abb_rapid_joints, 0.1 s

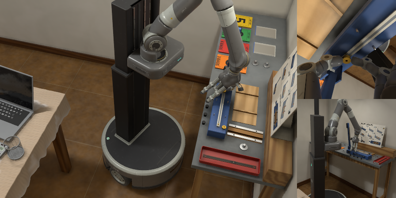R joints -43 31 -29 123 21 48 95, 435 160 72, -15 8 -99, -46 -89 0, 19, tips 0 -21 158, 30 123 158, 0 21 160, -30 124 158. Torso joints 783. Base. Camera 921 -1196 1495, -40 54 -74, 79 61 2
MoveAbsJ [-43.5,31.4,-28.7,123.4,21.3,47.7,94.5], vmax, fine, tool0;
g_MoveTo 18.7;
Set_thumb [0.0,-21.0,158.2];
Set_index [30.3,123.0,158.2];
Set_middle [0.0,21.0,160.2];
Set_ring [-30.3,123.8,157.8];
Set_torso [783.4];
Set_base [0.0,0.0,0.0];

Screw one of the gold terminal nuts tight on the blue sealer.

MoveAbsJ [-43.7,31.4,-29.0,123.9,22.5,47.3,96.1], vmax, fine, tool0;
g_MoveTo 1.2;
Set_thumb [0.0,-17.0,155.2];
Set_index [30.3,117.0,163.2];
Set_middle [0.0,11.0,155.2];
Set_ring [-30.3,119.8,160.8];
